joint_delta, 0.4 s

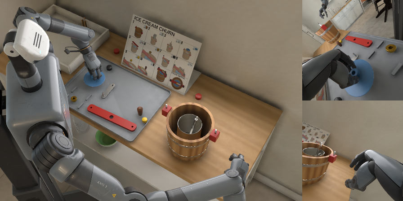R joints 42 41 -26 54 110 -58 -54, 694 -235 243, 5 49 -87, 68 62 38, 39, tips 17 19 124, 26 75 125, 6 75 124, -13 40 67. L joints -31 78 -12 84 132 -52 -109, 238 530 72, -1 0 -100, -46 89 1, 21, tips 17 -28 123, 25 -66 125, 6 -65 125, -13 -40 60. Torso joints 845. Base. Camera 260 -834 1572, 13 59 -79, 97 -23 -2

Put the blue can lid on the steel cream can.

R500502500504500501503501t500500500i500500500m500500500r500500500 L394658588697581627621485t502482495i499509498m500509497r500498496 T498 B500500500
